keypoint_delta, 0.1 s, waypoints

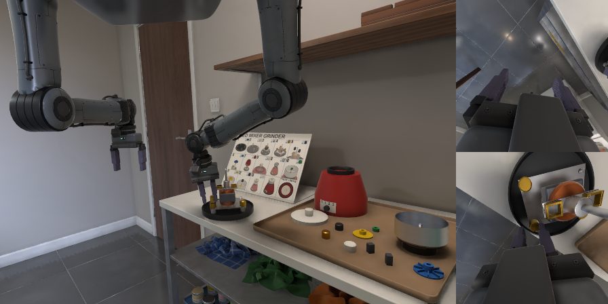R -78 293 915, 13 99 7, 99 -13 2, 29. L -367 176 958, 0 100 0, 98 0 -20, 94. Base. Camera 365, -1 14 99, 100 5 0

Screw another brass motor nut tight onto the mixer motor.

R501500501512501467485500531 L500500501500500500500500499 B500500500
